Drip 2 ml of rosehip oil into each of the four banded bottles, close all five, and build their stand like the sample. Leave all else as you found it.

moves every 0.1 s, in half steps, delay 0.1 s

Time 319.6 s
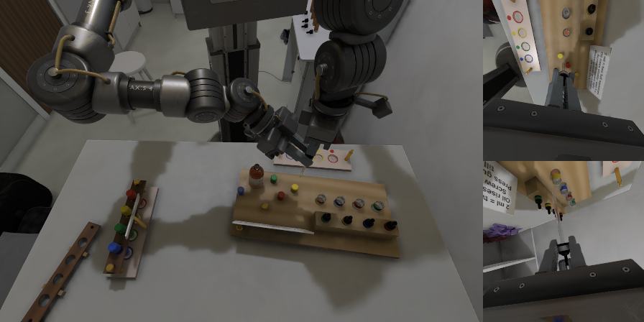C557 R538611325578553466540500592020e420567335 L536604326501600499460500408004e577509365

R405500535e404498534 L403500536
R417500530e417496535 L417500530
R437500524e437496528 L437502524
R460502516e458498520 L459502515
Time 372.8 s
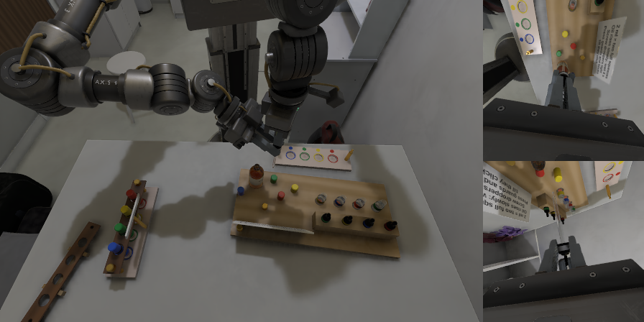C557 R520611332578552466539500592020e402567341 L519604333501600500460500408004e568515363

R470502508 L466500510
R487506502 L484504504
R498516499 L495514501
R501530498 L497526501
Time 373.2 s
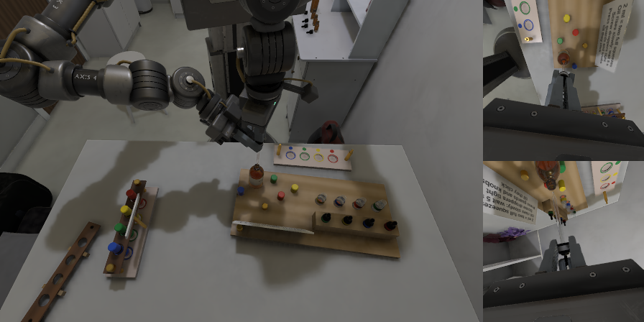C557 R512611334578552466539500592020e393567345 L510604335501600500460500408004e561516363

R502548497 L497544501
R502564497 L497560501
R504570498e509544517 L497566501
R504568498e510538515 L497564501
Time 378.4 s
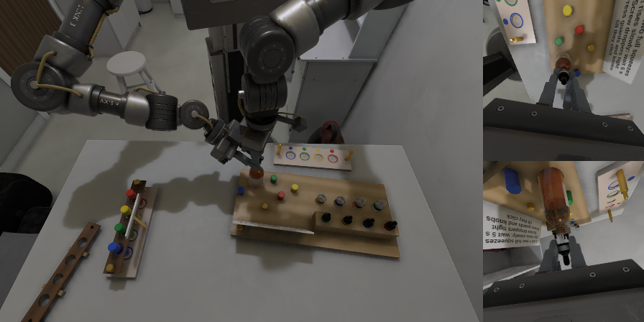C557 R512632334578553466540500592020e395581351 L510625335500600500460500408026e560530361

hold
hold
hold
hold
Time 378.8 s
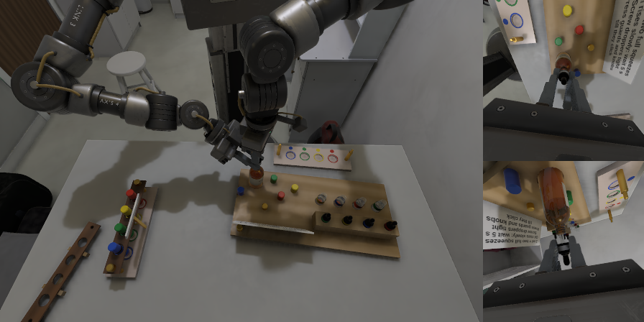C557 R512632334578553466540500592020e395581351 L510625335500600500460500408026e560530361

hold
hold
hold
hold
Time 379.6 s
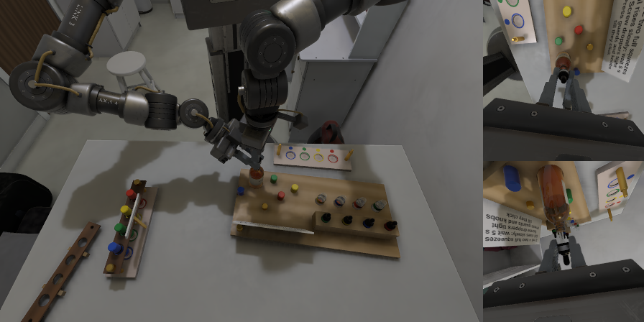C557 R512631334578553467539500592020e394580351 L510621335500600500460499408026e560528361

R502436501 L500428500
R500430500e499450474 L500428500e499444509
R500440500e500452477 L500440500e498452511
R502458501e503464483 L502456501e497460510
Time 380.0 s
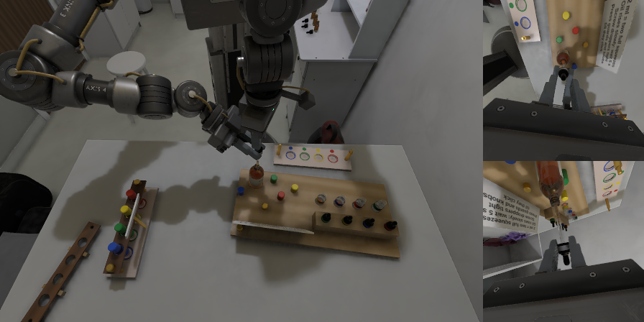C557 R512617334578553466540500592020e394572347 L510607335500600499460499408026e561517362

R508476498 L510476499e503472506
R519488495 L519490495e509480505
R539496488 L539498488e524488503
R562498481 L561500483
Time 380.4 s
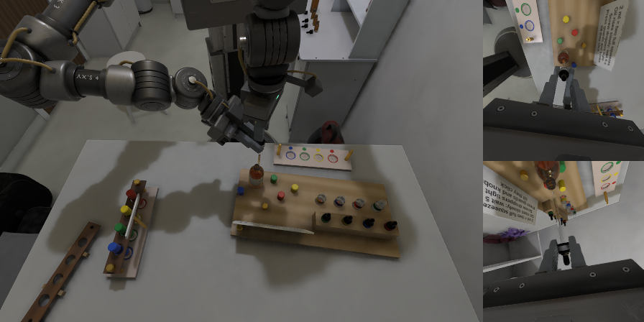C557 R514611334578553466540500592020e396567344 L512600335500600500460500408026e562510364

R585502478 L586502476502500501500
R601502474 L601502474
R605500471e606500469 L607500472
R607498472e607496475 L608500470
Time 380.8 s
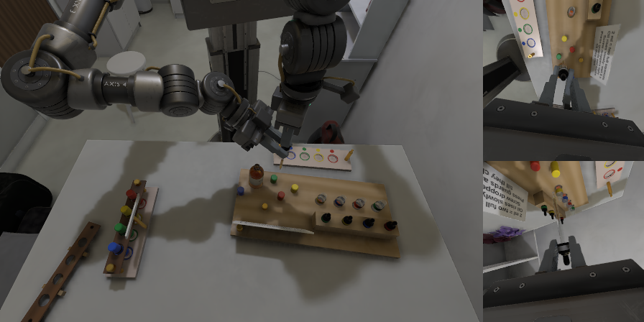C557 R530611329578553467539500592020e413568337 L528600330500600500460500408026e575509365

R604498473e605498483 L604498468
R605498471e606498490 L603500470
R605498471e604496496 L605500471
R606498469e603496502 L608500470
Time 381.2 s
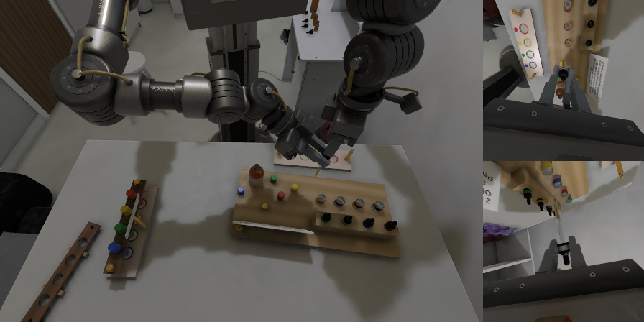C557 R553611323578553467539500592020e436567333 L551600324499600500460500408026e589509368

R607500472e606496509 L608500470
R601504474e602496516 L602504472
R588512477e590502520 L589514475
R569524480e574510525 L569526480
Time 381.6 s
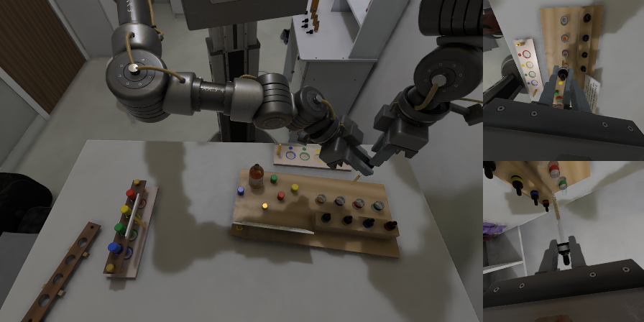C557 R576612317578553467539500592020e458566335 L574601317499600501460500408026e598510371

R543542486e549522524 L544544489
R521554492e529528522 L523556493
R506558497e517532519 L509566496
R501552498e509528517 L501566498
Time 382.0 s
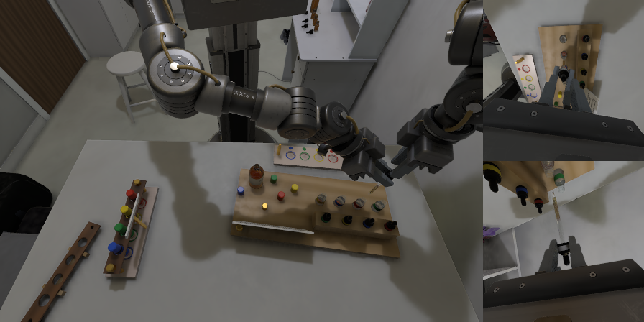C557 R587620314578553467539500592020e470570340 L585610314499600501460500408026e601516370

R499542502e505522512 L499556502
R499526502 L499540502
R497514501 L500520500
hold
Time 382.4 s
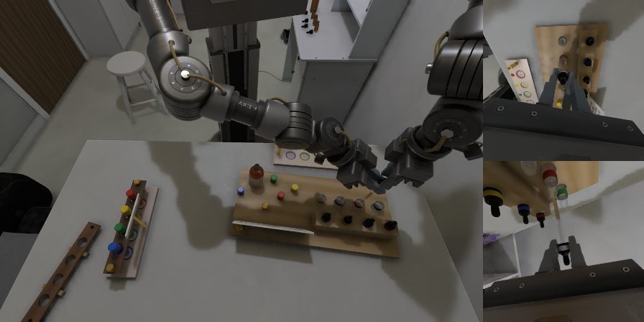C557 R588629313578553466540500592020e472575342 L586622314500600501460500408026e601524368

hold
hold
hold
L500500500500500500474
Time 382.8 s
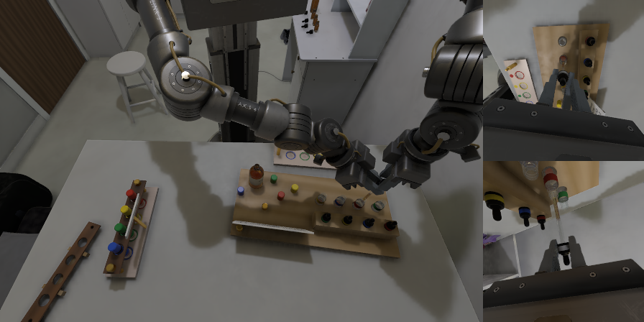C557 R587629314578553466540500592020e472575343 L585622314500600500460500408026e601525368

hold
hold
hold
hold
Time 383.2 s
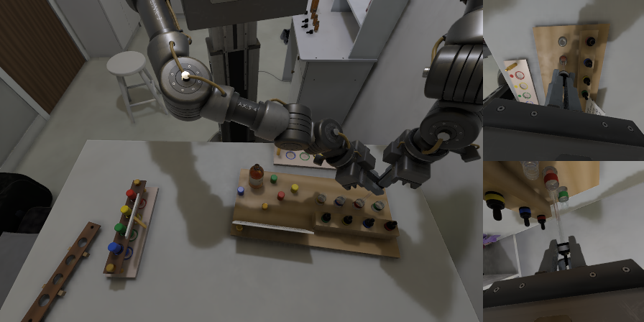C557 R587629313578553466540500592020e472575343 L585623314500600500460500408005e601525368

hold
hold
hold
hold
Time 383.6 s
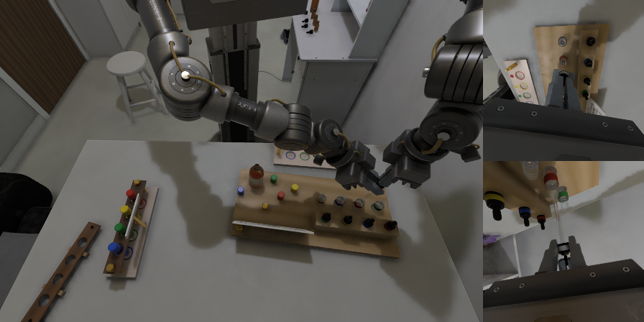C557 R587629313578553467539500592020e472575343 L586623314500600501460500408004e601525368

hold
R502494501 L500494500
R502484501 L500484500
R500470500 L497470501
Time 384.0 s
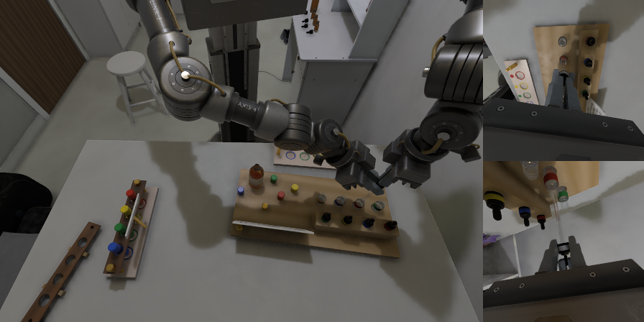C557 R587629313578553467539500592020e472575343 L586622314500600501460500408004e601525368

R496458502 L495458501
R486448504 L485448503
R474442508e468470476 L473442507
R451448516e444472472 L450448515
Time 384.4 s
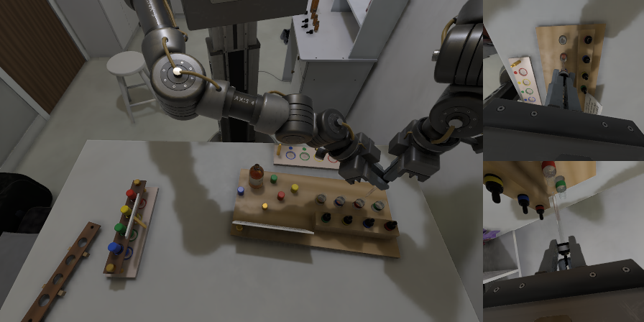C557 R586621314578553467539500592020e469571340 L584614314500600500460500408004e601519369

R430458521e426480473 L428456520
R409474525e409492477 L407474524
R396486527e399498482 L394486526
R394496531e397502490 L392494530
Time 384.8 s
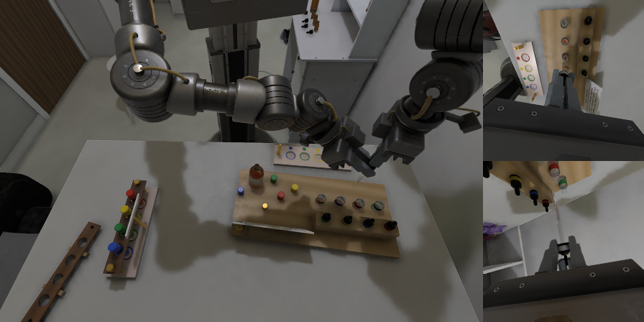C557 R572612318578553466540500592020e454567334 L570605319500600500460500408004e597513369

R394498531e395500497 L391498531
R393500532e391502503 L391500531
R393500532e394502510 L391500531
R391500531e395500517 L391500531
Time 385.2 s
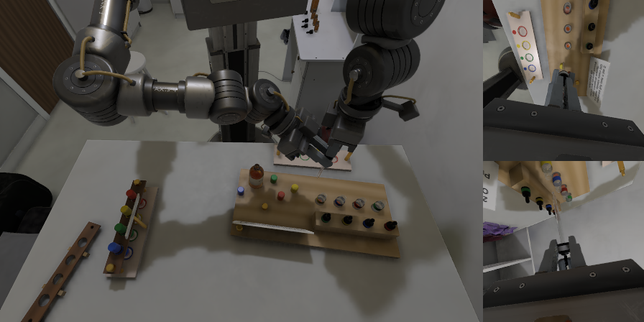C557 R549611324578553466540500592020e431568333 L547604325500600500460500408004e587512366

R392502530e394498523 L391500531
R395502529e397494530 L394500531
R403502527 L402500528
R422500522 L421498523
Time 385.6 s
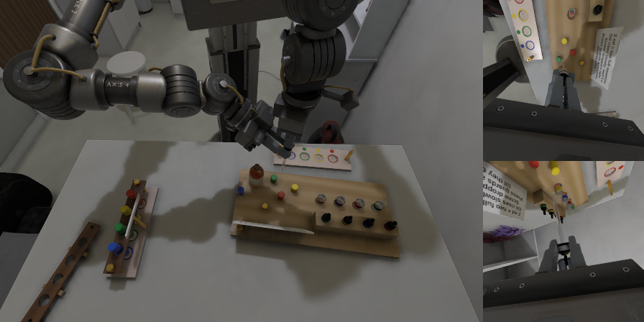C557 R526611330578552466539500592020e408568338 L524604331500600500460500408004e572513364

R442502517 L441500518
R464502509 L463500511
R485504503 L484502504
R498514499 L497512501
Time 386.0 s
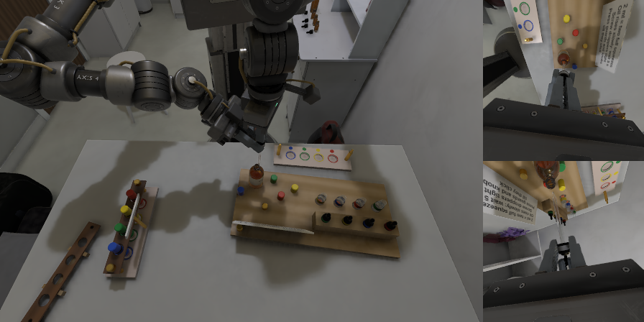C557 R512611334578552466539500592020e394567345 L511604335500600500460500408004e561514363

R501528498 L500526500
R501546498 L500544500
R498562499 L497560501
R498570499e505544519 L497566501
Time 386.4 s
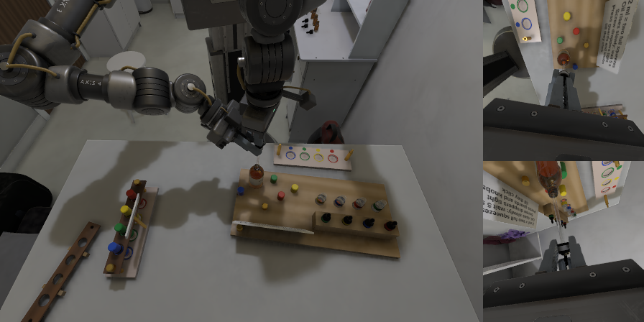C557 R512617334578553467539500592020e393571347 L510610335500600500460500408004e560518362

R501566498e507538516 L500564500
R503552499e509530512 L502548501
R503538499e509522508 L502532501
R503522499e508512502 L501516503
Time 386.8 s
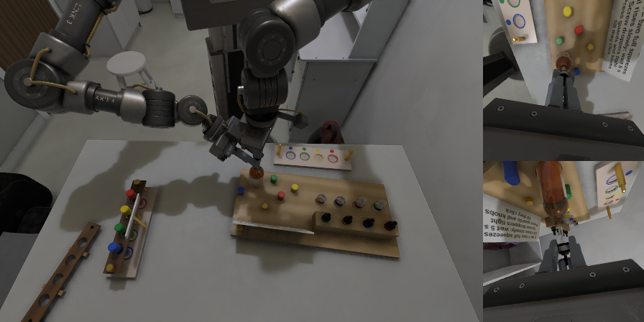C557 R512630334578552467539500592020e394579351 L510623335500600500460500408004e559527361

Re505504499
R501502498 L500498500
hold
L500498500500500500522
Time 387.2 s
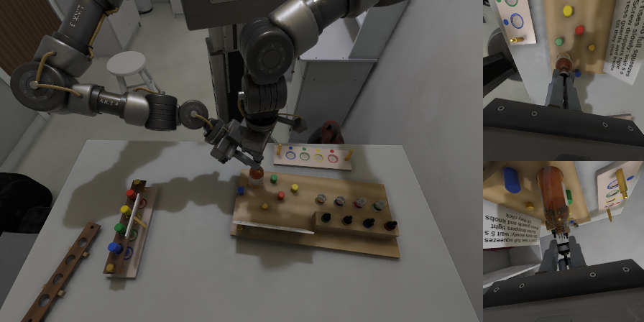C557 R512632334578552467539500592020e394581351 L510625335500600500460500408004e559529361

hold
hold
hold
hold
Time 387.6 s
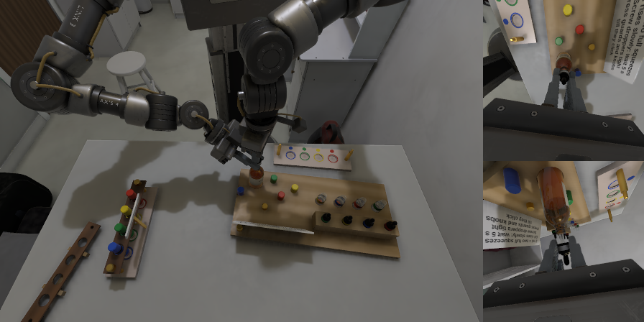C557 R512632334578553466539500592020e395581351 L510625335500600500460500408023e559529361

hold
hold
hold
hold
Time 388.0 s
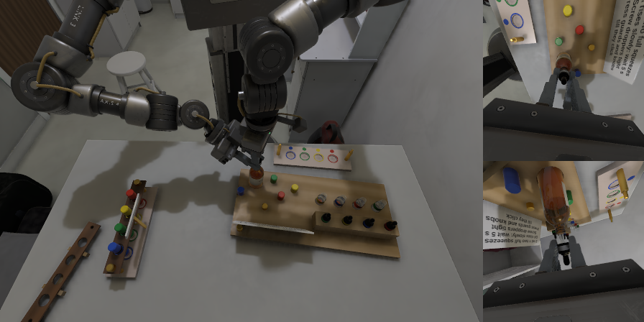C557 R512632334578553466540500592020e395581351 L510625335500600500460500408026e559529361

hold
hold
hold
hold
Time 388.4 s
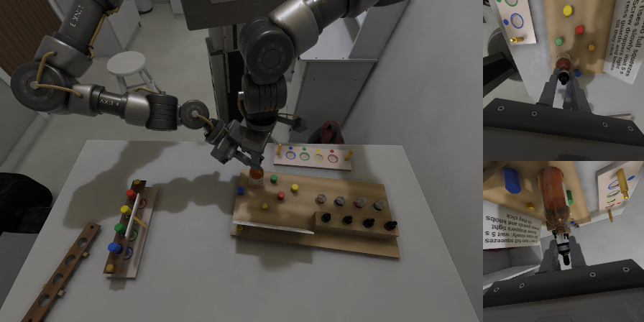C557 R512632334578553466540500592020e395581351 L510625335500600500460500408026e559529361

hold
hold
hold
hold
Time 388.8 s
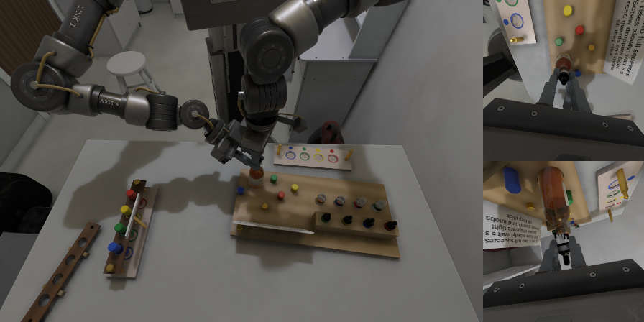C557 R512632334578553466540500592020e395581351 L510625335500600500460500408026e559529361

hold
hold
hold
hold
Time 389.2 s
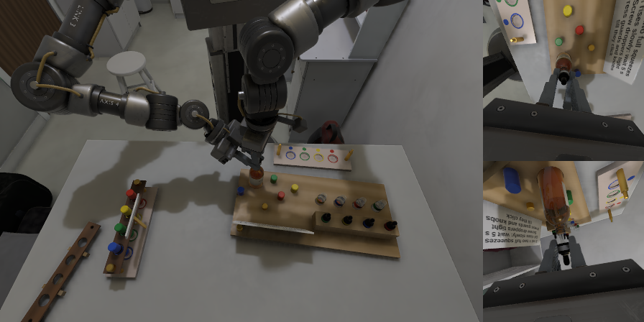C557 R512632334578553466540500592020e395581351 L510625335500600500460500408026e559529361

hold
hold
hold
hold
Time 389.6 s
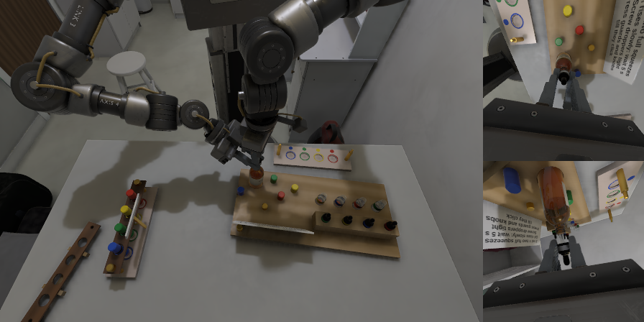C557 R512632334578553466540500592020e395581351 L510625335500600500460500408026e559529361

hold
hold
hold
hold
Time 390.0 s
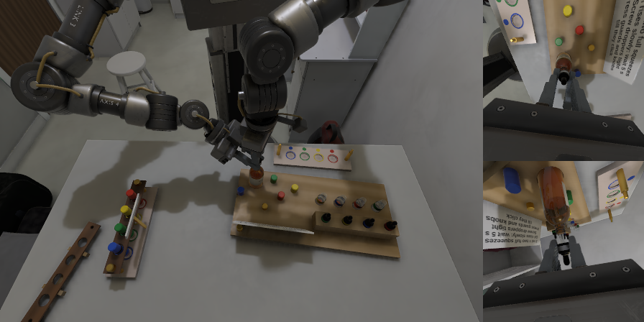C557 R512632334578553466540500592020e395581351 L510625335500600500460500408026e559529361

hold
hold
hold
hold
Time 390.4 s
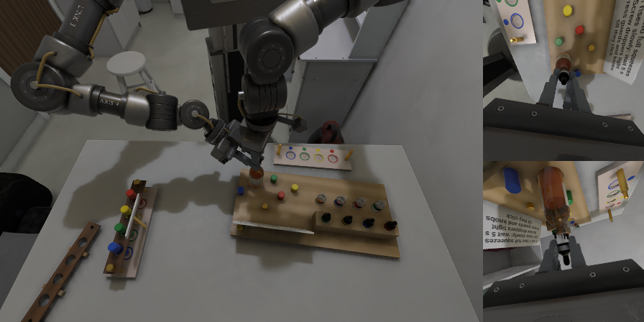C557 R512632334578553466540500592020e395581351 L510625335500600500460500408026e559529361

hold
hold
hold
hold
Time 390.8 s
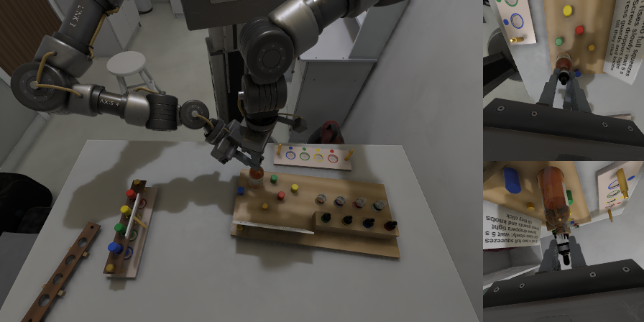C557 R512632334578553466540500592020e395581351 L510625335500600500460500408026e559529361

hold
hold
hold
hold
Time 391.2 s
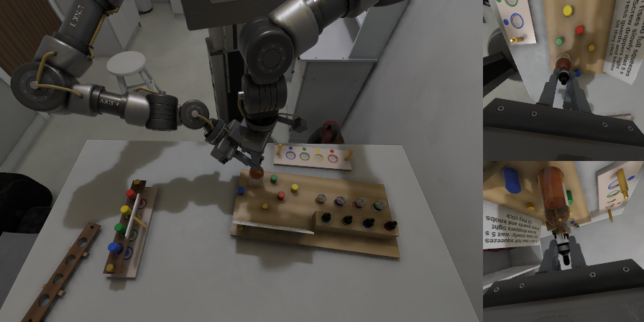C557 R512632334578553466540500592020e395581351 L510625335500600500460500408026e559529361

hold
hold
hold
hold
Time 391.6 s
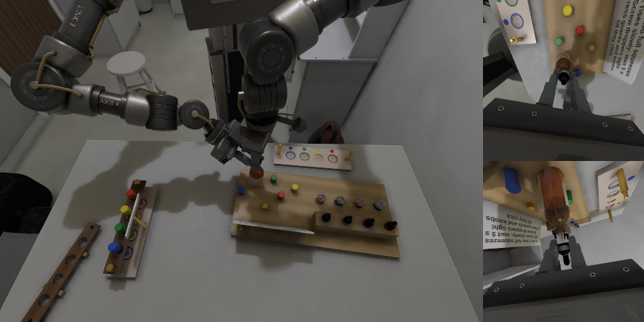C557 R512632334578553466540500592020e395581351 L510625335500600500460500408026e559529361

hold
hold
hold
hold
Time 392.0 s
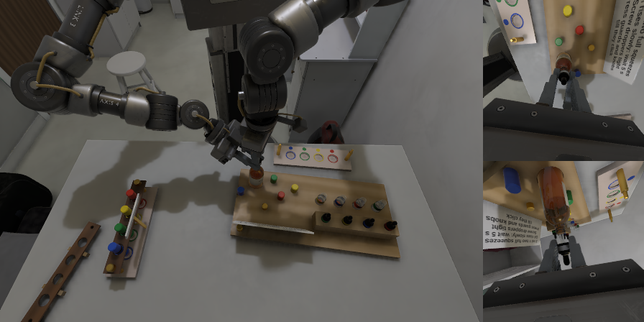C557 R512632334578553466540500592020e395581351 L510625335500600500460500408026e559529361

hold
hold
hold
R500492500 L500482500
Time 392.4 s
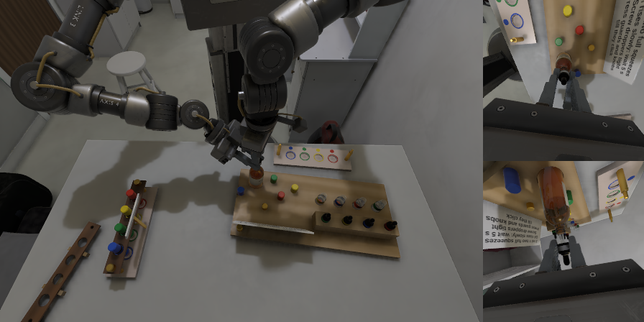C557 R512632334578553466540500592020e395581351 L510625335500600500460500408026e559529361

R500480500 L500464500
R500462500 L502446501
R499448502 L501436503
R502436501 L500428500
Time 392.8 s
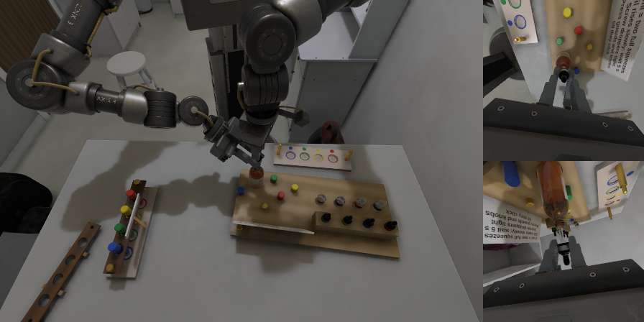C557 R512628334578553466540500592020e394578350 L510618335500600500460500408026e560524361

R502432501 L500430500
R500442500e500454479 L500440500
R500458500e503462483 L502458501
R508476498e510480487 L508478498
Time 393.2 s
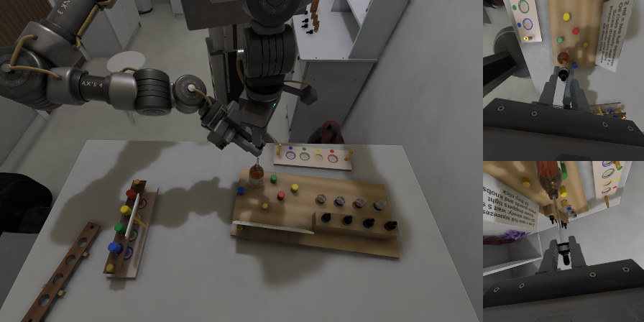C557 R512615334578553466540500592020e394570346 L510604335500600500460500408026e561514363

R519490495e520494486 L519490495
R539498488e540502479 L538498490
R562500485e561504471 L560500484
R584500480e586502464 L585500478
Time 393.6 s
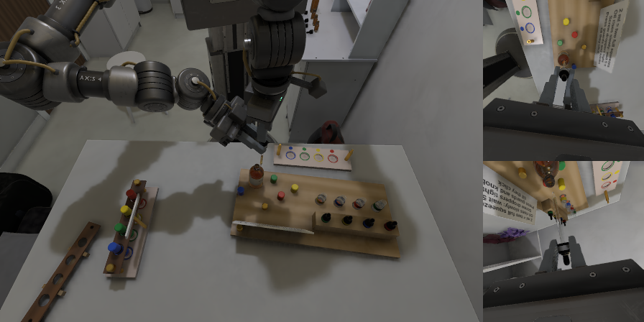C557 R516611333578553467539500592020e398567343 L514601334500600500460500408026e565512363

R600500475e599502465 L602500476e574490509
R606500474e606502469 L607500475e576490512
R608498473e609500476 L609500471e573494515
R606500474500502500500e607500484 L607500472e567498516
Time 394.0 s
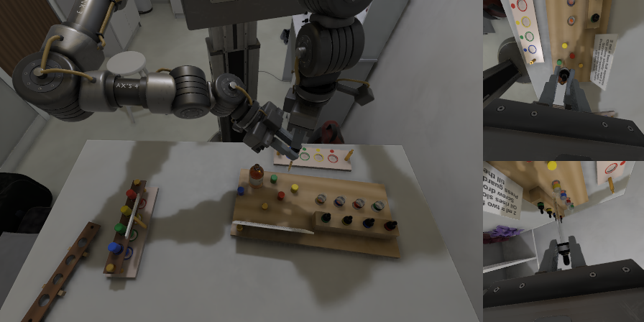C557 R536611328578553467539500592020e419568335 L534601329500600500460500408026e580510365

R607498472e607498491 L607498472e563496519
R606498474e604496496 L606500474
R606498474e605496503 L607500472
R607498472e603496510 L608500473
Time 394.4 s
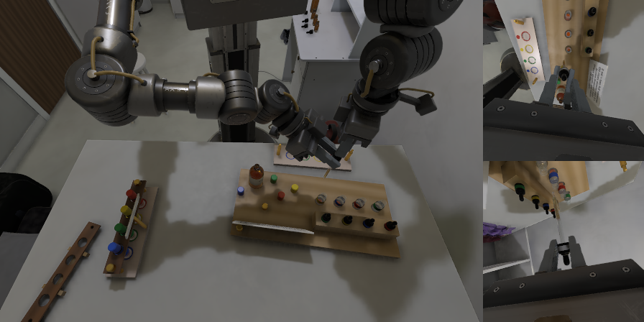C557 R559612322578553466540500592020e442567333 L557601323500600500460500408026e593510369

R607498472e606494516 L608500473
R606500474e607492523 L607500472498498499500
R603502475e607492530 L604502473
R592510477e599496537 L592512477
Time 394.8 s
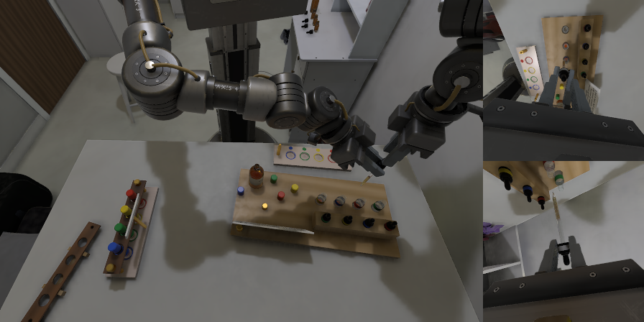C557 R583612316578553466540500592020e465566336 L581601317500600500460500408026e602511372

R574520481 L576522482
R550536485 L550536485
R528550491 L528550491e507548492
R510556494 L512564495
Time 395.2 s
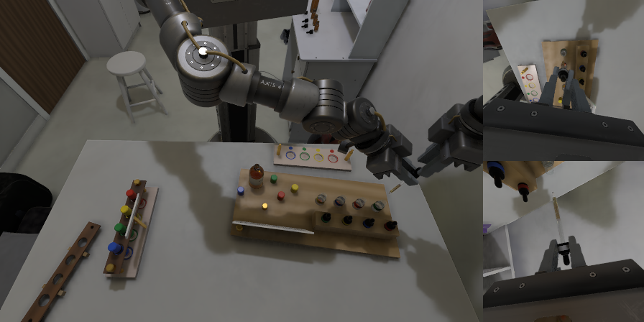C557 R599616312578553466540500592020e484566345 L598605313500600500461500408026e605515372

R502554497 L504566498
R498544499 L500558500
R499530502 L499544502
R497518501 L499524502
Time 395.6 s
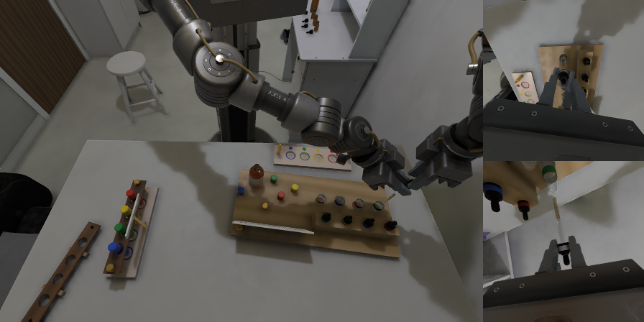C557 R601627311578553466540500592020e488572350 L599619312500600500461500408026e606526370

L497508501
L498500499
hold
R500500500 L500500500
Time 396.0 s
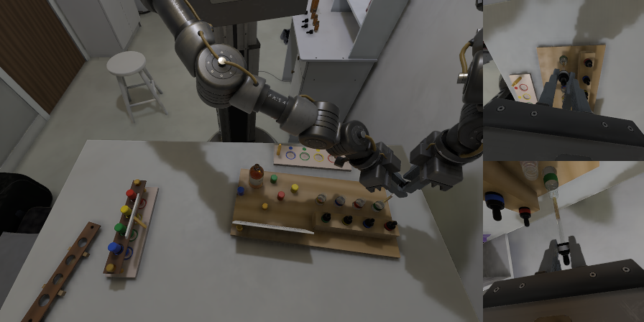C557 R601629312578553466540500592020e488574351 L599622312500600500461500408026e606528370

hold
L500500500500500500474
hold
hold
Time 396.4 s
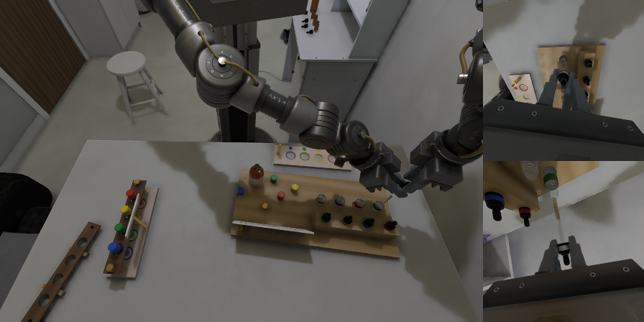C557 R601629312578553466540500592020e489574351 L599622312500600500461500408022e605528370

hold
hold
hold
hold
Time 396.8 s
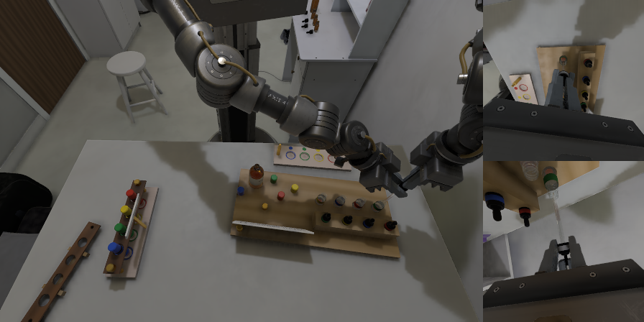C557 R601629312578553466540500592020e488574351 L599622312500600500460500408004e605528370

hold
hold
hold
hold
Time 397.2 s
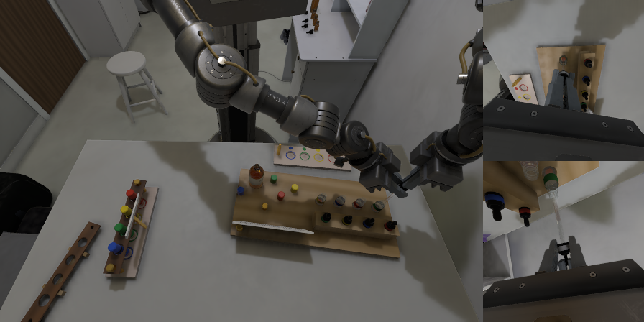C557 R601629312578553466540500592020e488574351 L599622312500600500460500408004e605528370

hold
L497500501
hold
hold
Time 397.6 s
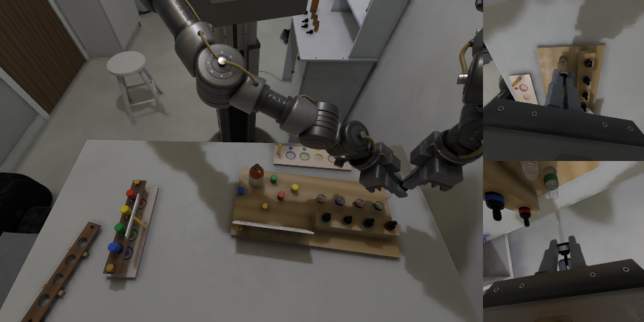C557 R601629312578553466540500592020e488574351 L599622312500600500460500408004e605528370

hold
R500492500 L497492501
R500484500 L497484501
R501470498 L497470501
